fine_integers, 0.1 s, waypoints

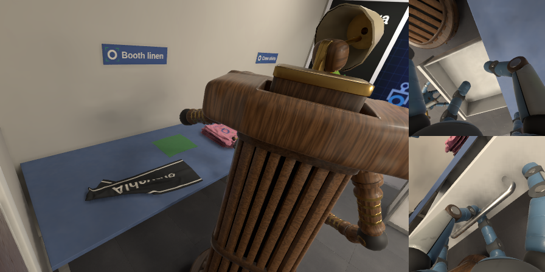R 520 -110 704, 39 91 -17, -7 -16 -98, 0, tips 0 -7 178, 116 0 177, 2 3 178, -116 0 177. L 470 220 939, 0 0 -100, 1 100 0, 46, tips 0 33 179, 146 0 157, 0 -33 178, -146 0 157. Base. Camera -805 69 1703, 83 30 -47, 40 -90 14
52029,-11022,70399,-17167,3568,-2920,0,0,-722,17811,11576,1,17699,170,262,17819,-11561,3,17692,47004,21980,93878,-150,-31414,-45,4621,0,3278,17870,14610,-2,15744,0,-3303,17841,-14572,0,15728,0,0,0

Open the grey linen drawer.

51761,-11553,70411,-17157,3540,-2903,0,0,2299,15433,11536,1,17717,-7,-3967,14052,-11616,3,17704,47032,21992,93903,-185,-31427,-35,4732,0,3363,17878,14601,-2,15823,-19,-3364,17899,-14551,0,15768,2,4,3
